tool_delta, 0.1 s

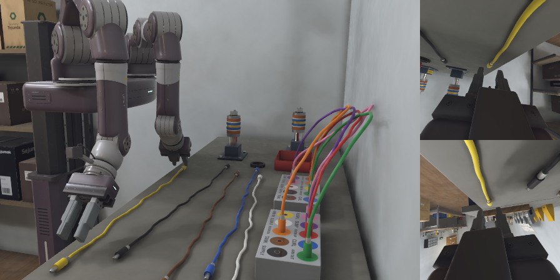R -266 325 684, -21 66 -73, 96 1 -27, 27. L -101 328 1255, 10 68 73, -99 1 13, 30. Base. Camera 1257, 0 20 98, 100 0 0

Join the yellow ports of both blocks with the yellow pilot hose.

R500500503 L499500503 B500500500
